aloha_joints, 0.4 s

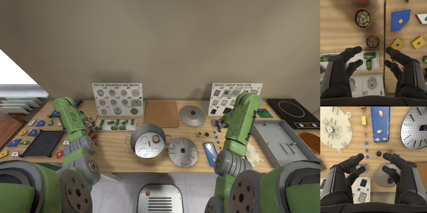R joints 30 -13 83 42 122 146 2, 456 -411 202, 0 0 -100, 0 100 0, 43, tips 18 -30 146, 18 30 146, -18 30 146, -18 -30 146. L joints 39 35 11 57 133 131 -2, 510 540 115, -1 0 -100, 10 99 -1, 55, tips 18 35 146, 18 -35 146, -18 -35 146, -18 35 146. Torso joints 835. Base. Head 0 49. Camera 112 1 818, 65 0 -76, 0 -100 0
[0.675, 0.618, 0.184, 1.003, 2.315, 2.278, -0.036, 0.43, 0.018, 0.035, 0.146, 0.018, -0.035, 0.146, -0.018, -0.035, 0.146, -0.018, 0.035, 0.146, 0.522, -0.227, 1.449, 0.731, 2.122, 2.548, 0.027, 0.34, 0.018, -0.030, 0.146, 0.018, 0.030, 0.146, -0.018, 0.030, 0.146, -0.018, -0.030, 0.146, 0.835, 0.000, 0.000, 0.000, 0.001, 0.861]

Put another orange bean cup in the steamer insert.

[0.675, 0.621, 0.145, 0.995, 2.369, 2.193, 0.019, 0.43, 0.018, 0.036, 0.146, 0.018, -0.035, 0.147, -0.018, -0.035, 0.146, -0.018, 0.036, 0.146, 0.522, -0.226, 1.449, 0.731, 2.122, 2.548, 0.027, 0.35, 0.018, -0.030, 0.146, 0.018, 0.030, 0.146, -0.018, 0.030, 0.146, -0.018, -0.030, 0.146, 0.835, 0.000, 0.000, 0.000, -0.002, 0.861]
